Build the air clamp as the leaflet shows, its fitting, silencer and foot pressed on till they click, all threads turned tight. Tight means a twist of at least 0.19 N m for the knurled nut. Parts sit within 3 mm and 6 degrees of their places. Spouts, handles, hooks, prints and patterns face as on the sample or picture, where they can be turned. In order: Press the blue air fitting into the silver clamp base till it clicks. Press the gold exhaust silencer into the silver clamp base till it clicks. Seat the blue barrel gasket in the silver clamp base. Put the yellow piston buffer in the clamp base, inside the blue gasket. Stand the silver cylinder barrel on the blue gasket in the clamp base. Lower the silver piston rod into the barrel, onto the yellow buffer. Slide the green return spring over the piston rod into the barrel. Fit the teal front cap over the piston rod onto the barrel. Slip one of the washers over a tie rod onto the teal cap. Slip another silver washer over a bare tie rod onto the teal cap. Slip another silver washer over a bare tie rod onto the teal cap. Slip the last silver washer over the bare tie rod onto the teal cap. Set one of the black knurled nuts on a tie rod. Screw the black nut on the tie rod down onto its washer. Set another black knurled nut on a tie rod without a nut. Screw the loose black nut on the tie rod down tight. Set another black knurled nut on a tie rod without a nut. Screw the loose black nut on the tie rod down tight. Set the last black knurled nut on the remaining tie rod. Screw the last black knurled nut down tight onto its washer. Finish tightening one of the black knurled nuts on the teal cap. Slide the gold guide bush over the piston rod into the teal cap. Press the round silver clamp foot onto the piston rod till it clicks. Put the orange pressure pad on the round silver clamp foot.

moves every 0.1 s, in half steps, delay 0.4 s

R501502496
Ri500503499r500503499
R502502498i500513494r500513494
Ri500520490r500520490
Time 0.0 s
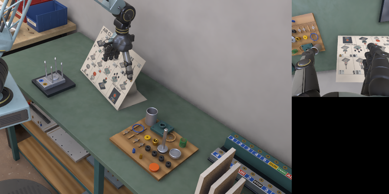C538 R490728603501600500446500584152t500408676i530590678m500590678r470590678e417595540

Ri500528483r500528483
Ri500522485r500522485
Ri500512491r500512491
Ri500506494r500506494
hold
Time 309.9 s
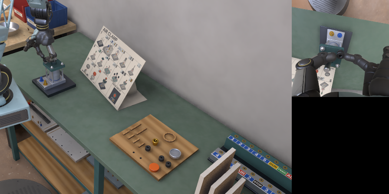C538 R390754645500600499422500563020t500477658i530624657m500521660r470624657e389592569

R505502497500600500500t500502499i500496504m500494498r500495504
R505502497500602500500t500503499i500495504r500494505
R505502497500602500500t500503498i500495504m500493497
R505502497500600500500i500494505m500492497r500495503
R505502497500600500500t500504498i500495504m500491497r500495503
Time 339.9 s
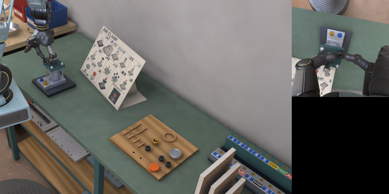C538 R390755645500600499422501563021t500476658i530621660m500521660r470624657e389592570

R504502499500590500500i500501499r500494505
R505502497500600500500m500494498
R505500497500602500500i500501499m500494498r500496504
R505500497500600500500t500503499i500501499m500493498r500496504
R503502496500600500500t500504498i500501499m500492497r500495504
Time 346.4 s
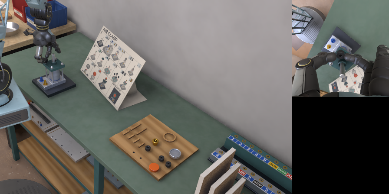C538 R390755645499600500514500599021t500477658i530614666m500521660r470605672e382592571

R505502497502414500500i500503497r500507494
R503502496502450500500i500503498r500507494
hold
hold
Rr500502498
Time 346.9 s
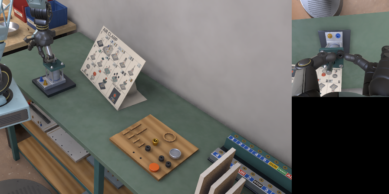C538 R390755645500600499432501573022t500477658i530622659m500522660r470619662e388592570

Rt500501500m500499500r500502498
R502500498500502500500t500504500m500495500
R504500499500506500500t500505500
R504500499500526502500m500499499
R505502497500552502500t500501499m500495497r500502498
R503502496500576500500t500502498i500497502m500493496r500499500
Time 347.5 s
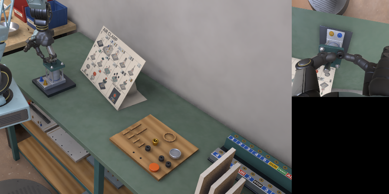C538 R390755645500600500422500563021t500477658i530625657m500521660r470623659e389592570

R500502498500592500500i500496503m500494498r500499501
R503502496500600500500i500495504m500493498r500499501
R503502496500602502500t500503498i500494505
R503500496500600500500t500504498i500494505m500493497r500499500
R503502496500600500500i500494504m500492497r500498501
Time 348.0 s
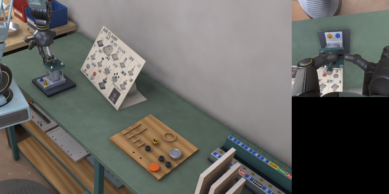C538 R390755645500600500447500585017t500479658i530624658m500519660r470621660e387592570

R503502496500600500500t500505497i500495503m500491496
R503502496500602502500t500506497i500496503m500490496r500494504
R503502496498600502500m500489496r500493505
R503500496498576500500t500507496i500497502m500489495r500493505
R503502496500538500500i500497502m500488495
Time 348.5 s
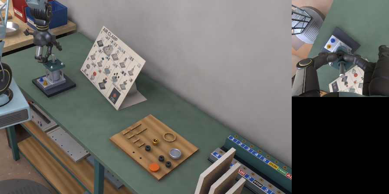C538 R390755645500600500532500595017t500479658i530615665m500519660r470618663e381592572

Rt500508496i500497502m500487494r500497502
Ri500498502r500497502
Rt500509495i500497502m500486493r500497502
Rt500506496i500498501m500490495r500498501
Rt500502499i500500499m500497499r500501500
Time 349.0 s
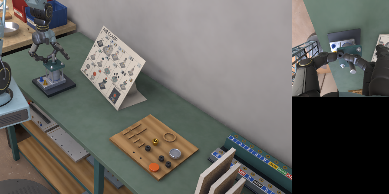C538 R390755645499600500586501551016t500479658i530610668m500519660r470610668e377592573

Rt500499500i500502498m500501500r500502499
hold
Rt500498500m500501500
Rt500498500i500501500m500502500
Rt500496500m500504500
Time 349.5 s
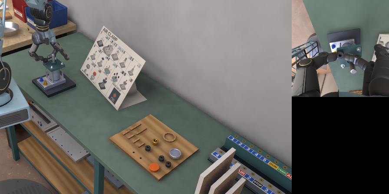C538 R390755645499600500586501551016t500479658i530607670m500519660r470609669e377592573

Rt500496500m500505500
R502502498i500506496r500506495
Ri500510493m500502500r500511492
Ri500512491r500512491
Ri500509493r500509493
Ri500506495r500505496
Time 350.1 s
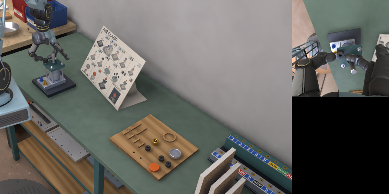C538 R390755645499600500586501551025t500475658i530610669m500523660r470609669e377592573

Rr500503497
Rr500502498
Ri500501499
R502492498
R502478498
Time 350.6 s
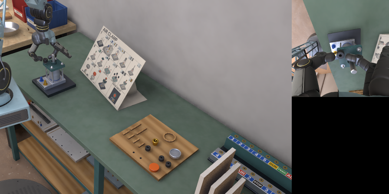C538 R390755645499600500586501551027t500474658i530624658m500524660r470624658e377592573

R503452496
R505430497
R509414494500498500500
R515410487
R537432471498492500500
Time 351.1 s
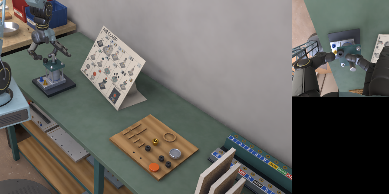C538 R390752645499600500586501551027t500474658i530623658m500524660r470621660e376591571

R563468450498484500500
R585504434500480502500
R591522427500478502500
R591530425500478500500
R589532426498478500500
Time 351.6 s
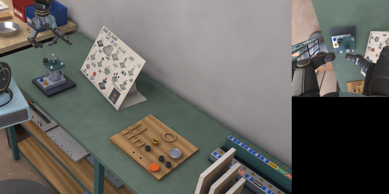C538 R394732641500600500584500555027t500474658i530623658m500524660r470621660e373586554

R591534427498478500500
R591534427498478500500
R591534427500478498500
R589532426500478498500
R589532426498478498500
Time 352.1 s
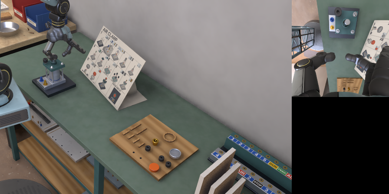C538 R416738623499600500572501570027t500474658i530623658m500524660r470621660e377585549

R589532426498478500500e534512534
R591534427498478500500
R589534426500476500500
R589532426500478498500
R591532427500478498500
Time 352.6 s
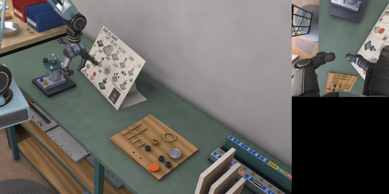C538 R438745605499600500557501582027t500474658i530623658m500524660r470621660e385587551

R589532426498478498500
R588534428498478500500
R588534428498478500500
R591534427500478498500
R589534426500478498500
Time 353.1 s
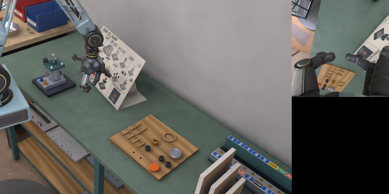C538 R460753586499600500539500592027t500474658i530623658m500524660r470621660e400591554

R589532426500478498500
R588532428498478500500
R588532428498478498500e547526499
R588534428500478498500e546528495
R589532426500478498500
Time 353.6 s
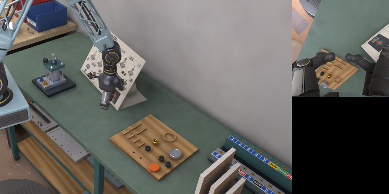C538 R483761568499600500520500598027t500474658i530623658m500524660r470621660e419597552

R589534426500478500500
R589534426500478500500
R586534428500478498500
R586530432500480498500
R574528438498482498500
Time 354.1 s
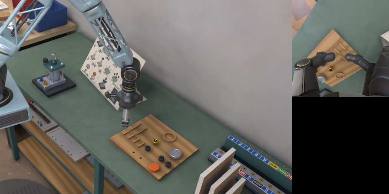C538 R505768550499600500500500600027t500474658i530623658m500524660r470621660e438607544

R564528448498484498500
R547524463500488498500i500502498
R530520475500494498500
R515514487
hold
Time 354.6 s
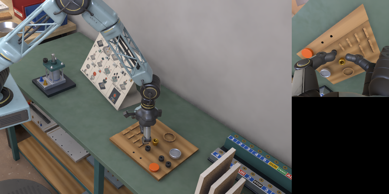C538 R525776533499600499482500598028t500474658i530623658m500524660r470621660e453619532

R502504498
hold
hold
hold
R502504500500498500500
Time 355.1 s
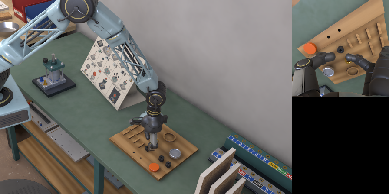C538 R530779529500600500478500598028t500474658i530623659m500524660r470621660e458624528

hold
R502506500
hold
hold
hold
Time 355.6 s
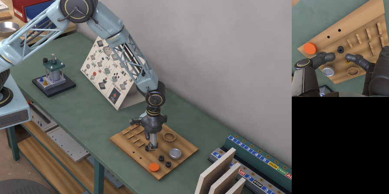C538 R530779529500600500477501597028t500474658i530623659m500524660r470621660e458624528

R502512500i500502498
R502522500t500502499i500501499m500496498r500503497
R502532500t500501500i500502498m500499500r500504497
R502534498t500503499i500501498m500496499r500503497
R502530498502500502500t500506498i500498501m500492497r500499501
R502522498t500500501i500505496m500501501r500502498e495494532
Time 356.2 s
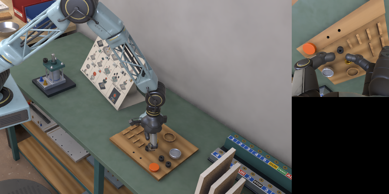C538 R530780529500600500477501597027t500474658i530622659m500524660r470621660e459624528

R502514498i500505496e489486534
R502506500i500509492m500505502e483480531
Ri500504496m500503502r500503497
Rt500499500
Rr500504496
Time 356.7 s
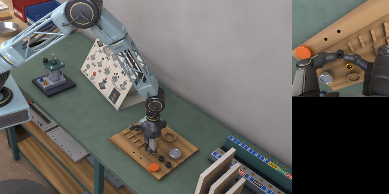C538 R530786529499600500477500597019t500477657i530619662m500519658r470623659e462628528

hold
hold
Rr500504496
hold
Rm500499500
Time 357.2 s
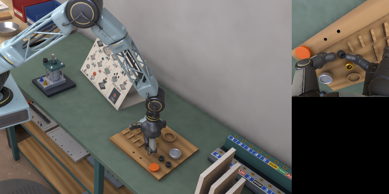C538 R530787529499600500477500597025t500475658i530625657m500524660r470622659e462628528

R502498498
R502488498
R502476500
R501466504
R501470506500500500500
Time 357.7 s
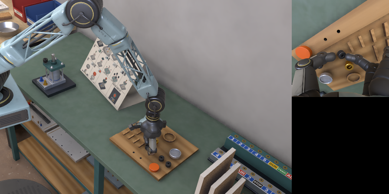C538 R530787529499600500477500597025t500475658i530625657m500524660r470622660e462628528

R503484505
R504496503
hold
hold
hold
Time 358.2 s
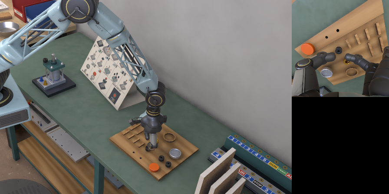C538 R530779530500600500477500597025t500475658i530625657m500523660r470622660e459624529

R501512496
R503522495
R504534491
R506536491
R504532493
R503522496
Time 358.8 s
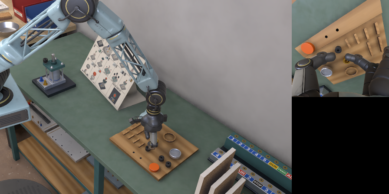C538 R530779530500600500477500597025t500475658i530625657m500523660r470622660e459624529

R502512498
hold
hold
R502504498t500502500m500498500r500503497
Rt500505500m500495500
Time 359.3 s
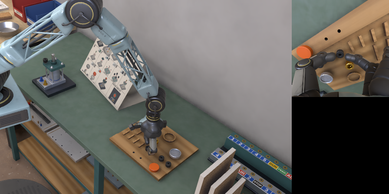C538 R530786529499600500477500597025t500475658i530625657m500523660r470622660e462628528

Rm500495500
R502504500t500504500m500495500
Rt500500499m500498500
Rt500502498i500497503m500493496r500502498
Rt500507495i500493506m500486492r500499501
Rt500511494i500493506m500482489r500495504
R502502498i500492506m500482490r500493506
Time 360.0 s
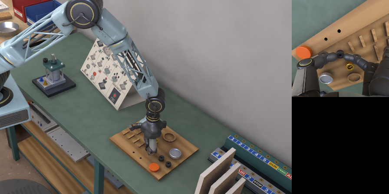C538 R530787529500600500477500597017t500478658i530625657m500519661r470621660e463629528

R498490502t500512493i500492506m500481490r500492506
R490474508500498500500t500513493i500492506r500493505
R472458529500494500500i500492505r500495503
R451452547500490500500i500492505
R438452563500488500500i500492505r500501499
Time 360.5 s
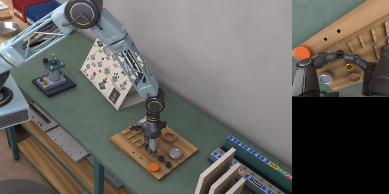C538 R530787529500600500477500597017t500478658i530618663m500518660r470617664e463629528

R431456567500488500500i500492505
R428462571500488502500i500492505e419436567
R426464572500486502500
R423464576500486502500
R421464576500486502500
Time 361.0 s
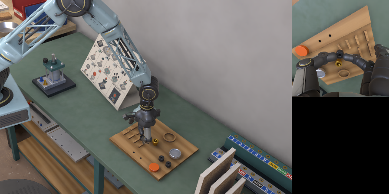C538 R521777538500600500472500596016t500478659i530606671m500517660r470603673e453618532

R421466576500486502500
R423466578502486502500
R421466578502484502500
R421466578502484502500
R421466576500486502500
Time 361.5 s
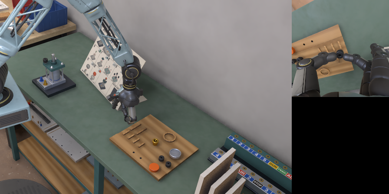C538 R501766557501600499461501592016t500478659i530598676m500517660r470603673e436606541

R423466578500486502500
R421466578500486502500
R421466576502486502500
R421464576502486500500
R421466576502484500500
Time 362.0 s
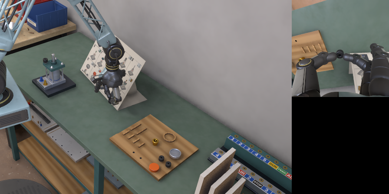C538 R481757577500600500449501586016t500478659i530598676m500517660r470603673e419597546

R423466578502484502500
R423466578500486502500
R423466578500486502500
R421464576502486502500
R421466576502486502500
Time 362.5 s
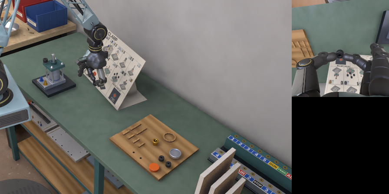C538 R460748597501600500438501579016t500478659i530598676m500517660r470603673e402590549

R423468576502486502500
R423474574502486502500t500513492i500501499m500482491
R425480574502486502500
R428492571500486502500
R433508568500486502500i500498500
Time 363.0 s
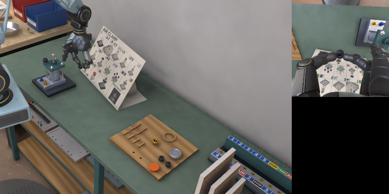C538 R439738617501600500429501570016t500478659i530598676m500517660r470603673e390588549

R441530559502488502500e516518573
R451552547502490502500i500497501
R469564530502494500500
R485568515
R495554503
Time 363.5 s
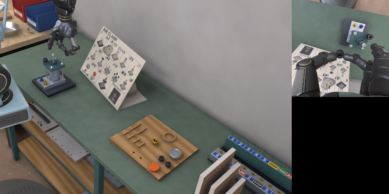C538 R420735637501600499421501561016t500478658i530598675m500518661r470603673e386588553

R500538498
R505518497
hold
hold
hold
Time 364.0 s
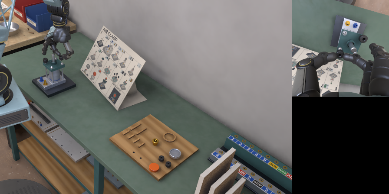C538 R411749644500600499418501557016t500478658i530595676m500518661r470603673e392592566

hold
hold
R505500497
hold
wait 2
R502506498
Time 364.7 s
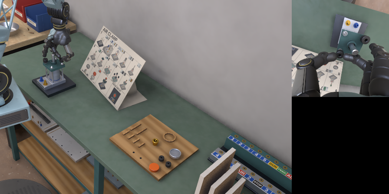C538 R412751644500600500418500557016t500478658i530595676m500518661r470603673e393593568

R502510500500498502500
R502514500
R502514498
hold
hold
